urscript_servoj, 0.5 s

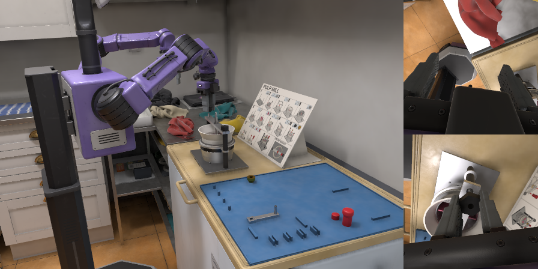R joints 122 -7 55 63 110 90 -81, 529 70 207, 0 0 -100, 95 32 0, 29. L joints 158 60 32 99 82 112 -148, 470 381 292, 0 0 -100, 71 -70 0, 94. Torso joints 688. Base. Camera -130 -1189 567, 42 85 -32, 89 -45 -5
servoj([2.1270, -0.1281, 0.9665, 1.1036, 1.9254, 1.5793, -1.4153]) # right
rq_move(178) # right
servoj([2.7545, 1.0479, 0.5521, 1.7308, 1.4283, 1.9488, -2.5802]) # left
rq_move(0) # left
set_torso([0.688])
set_base([0.000, 0.000, 0.0000])

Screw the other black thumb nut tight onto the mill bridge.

servoj([2.0988, -0.1407, 0.9484, 1.1120, 1.9434, 1.5274, -1.3869]) # right
rq_move(255) # right
servoj([2.7542, 1.0501, 0.5511, 1.7319, 1.4274, 1.9472, -2.5797]) # left
set_base([0.000, 0.000, -0.0001])
